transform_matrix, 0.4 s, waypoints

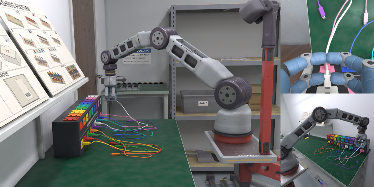R 854 -440 121, 0 0 -100, 2 100 0, 0, tips 19 -7 130, 18 5 130, -18 11 129, -18 -12 130. Base. Camera 656 1373 476, 2 -99 -17, -100 -1 -2
matrix: -1.000 0.018 0.004 0.854 0.018 1.000 0.004 -0.440 -0.004 0.004 -1.000 0.121; gripper: 0.000; thumb: 0.019 -0.007 0.130; index: 0.018 0.005 0.130; middle: -0.018 0.011 0.129; ring: -0.018 -0.012 0.130
base: 0.000 0.000 0.000

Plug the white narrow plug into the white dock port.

matrix: -1.000 0.021 0.003 0.874 0.021 1.000 -0.001 -0.442 -0.003 -0.001 -1.000 0.115; thumb: 0.019 0.010 0.116; index: 0.018 -0.022 0.108; middle: -0.018 -0.014 0.111; ring: -0.018 0.014 0.110
